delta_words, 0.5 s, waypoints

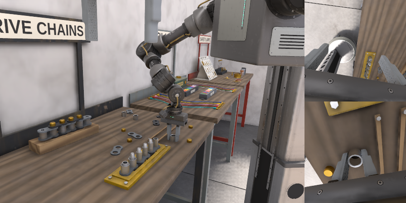R 107 425 995, 0 100 0, -89 0 46, 27. L -52 -8 377, 0 100 0, -83 0 56, 110. Base. Camera 440, 1 25 97, 100 -3 0

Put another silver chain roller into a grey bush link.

R left 17 up 29 near 4 close 27 B500500500
